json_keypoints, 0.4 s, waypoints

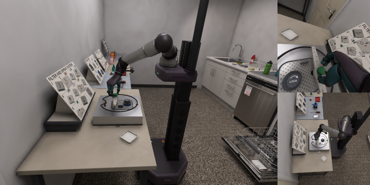R 471 163 159, -3 -5 -100, 68 73 -6, 39, tips 15 20 124, 24 74 126, 6 74 125, -10 40 66, -22 39 59. Base. Camera 415 1124 589, -11 -91 -40, -99 9 6
{"arm": {"points": [475.0, 169.1, 278.5, 450.8, 141.1, 160.6, 491.0, 184.1, 156.9], "thumb": [14.7, 19.7, 124.0], "index": [23.9, 73.5, 125.5], "middle": [6.3, 73.8, 125.0], "ring": [-10.1, 39.9, 65.8], "little": [-21.6, 39.1, 59.3]}, "base": [0.0, 0.0, 0.000]}

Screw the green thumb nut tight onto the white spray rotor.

{"arm": {"points": [471.2, 168.2, 276.8, 464.8, 132.5, 158.6, 475.2, 190.8, 155.3], "thumb": [14.8, 19.5, 124.0], "middle": [6.2, 74.2, 125.0], "ring": [-10.4, 40.2, 65.1], "little": [-21.1, 38.9, 58.7]}, "base": [0.2, 0.1, 0.000]}
